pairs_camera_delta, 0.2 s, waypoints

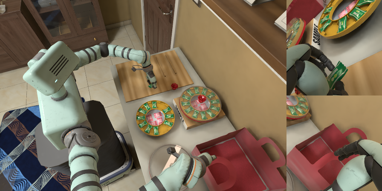R 212 259 651, 5 55 84, 90 -38 19, 81, tips 13 -10 103, 18 89 104, 3 90 105. L 56 -62 1113, 5 54 84, -60 -66 46, 13, tips 14 -21 90, 14 -57 92, 6 -37 55. Base. Camera 955, -5 -55 -84

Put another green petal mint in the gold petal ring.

R: position x=+0 y=-1 z=+0 index index_x=+0 index_y=+0 index_z=+0 | L: position x=+37 y=+81 z=-67 rotation rx=-0.5 ry=-6.7 rz=-10.5 grip=-13 thumb thumb_x=+0 thumb_y=-2 thumb_z=-1 index index_x=+0 index_y=+5 index_z=-1 middle middle_x=+0 middle_y=+0 middle_z=+0 | base forward=+0 left=+0 turn_left=+0.0
